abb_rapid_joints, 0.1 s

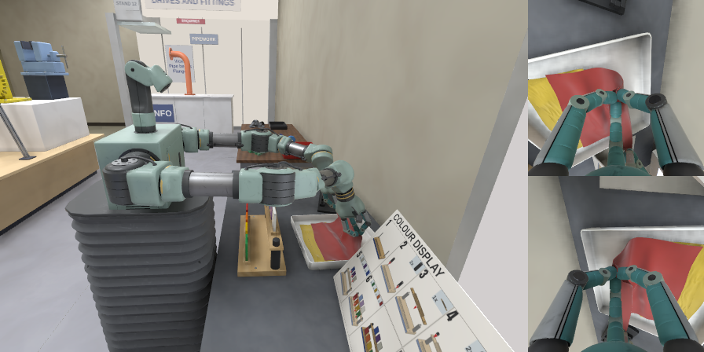R joints 91 11 -102 55 -123 77 59, 730 -98 108, 41 -2 -91, -77 53 -36, 0, tips 0 -7 144, 5 5 144, -9 4 143. L joints 88 11 -94 54 -128 82 44, 723 84 108, 38 -2 -93, 87 36 35, 3, tips 0 10 145, 4 -4 143, -11 -7 144. Torso joints 340. Base. Camera 332 -832 617, 8 93 -37, 100 -8 1
T_ROB_R: MoveAbsJ [91.1,11.2,-101.5,54.6,-123.1,76.7,58.8], vmax, fine, tool0;
T_ROB_R: g_MoveTo 0.0;
T_ROB_R: Set_thumb [0.0,-6.8,143.9];
T_ROB_R: Set_index [5.1,5.2,143.6];
T_ROB_R: Set_middle [-8.9,4.1,143.0];
T_ROB_L: MoveAbsJ [88.3,10.7,-93.8,53.7,-127.8,81.6,44.0], vmax, fine, tool0;
T_ROB_L: g_MoveTo 3.5;
T_ROB_L: Set_thumb [0.0,10.0,144.9];
T_ROB_L: Set_index [4.5,-3.8,142.6];
T_ROB_L: Set_middle [-11.5,-6.7,144.3];
Set_torso [340.1];
Set_base [0.0,0.0,0.0];

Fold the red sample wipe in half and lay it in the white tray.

T_ROB_R: MoveAbsJ [91.0,11.3,-101.6,54.9,-122.7,77.2,58.3], vmax, fine, tool0;
T_ROB_R: g_MoveTo 4.2;
T_ROB_R: Set_thumb [0.0,7.4,135.4];
T_ROB_R: Set_index [-12.2,-7.4,130.1];
T_ROB_R: Set_middle [7.4,-4.4,131.4];
T_ROB_L: MoveAbsJ [88.1,10.7,-93.9,53.7,-127.4,82.1,43.7], vmax, fine, tool0;
T_ROB_L: g_MoveTo 2.3;
T_ROB_L: Set_thumb [0.0,-5.2,136.6];
T_ROB_L: Set_index [-11.5,6.8,130.6];
T_ROB_L: Set_middle [7.0,3.9,132.3];
Set_base [0.0,0.2,0.0];
